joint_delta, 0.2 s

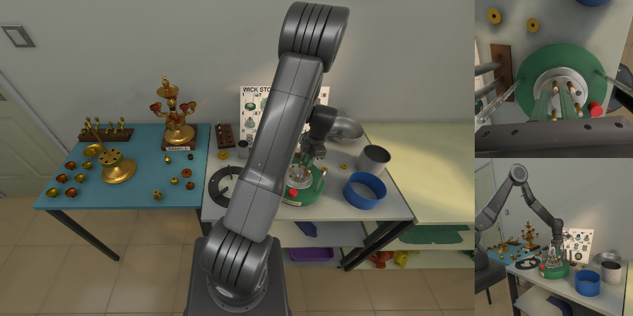R joints 27 50 87 0 43 55, 483 -286 911, 0 0 -100, -99 -15 0, 18. Torso joints 535. Base. Head 0 48. Camera -90 -2 1575, 67 0 -74, 0 -100 0

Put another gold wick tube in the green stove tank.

R458488485512534538507 B500500500
